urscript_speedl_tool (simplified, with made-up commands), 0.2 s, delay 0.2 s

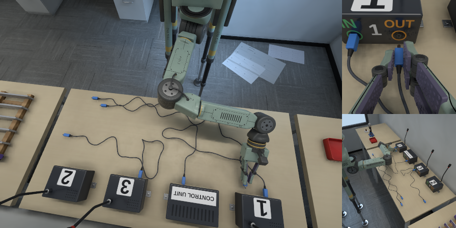R 303 695 -10, -11 59 -80, -99 0 14, 13. Base. Camera 1495, -2 93 38, 100 2 0

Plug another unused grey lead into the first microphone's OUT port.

speedl(in_tool([0.016, -0.004, 0.026, 0.00, 0.00, 0.00]), a=5)
rq_move(255)
set_base([0.000, 0.000, 0.00])
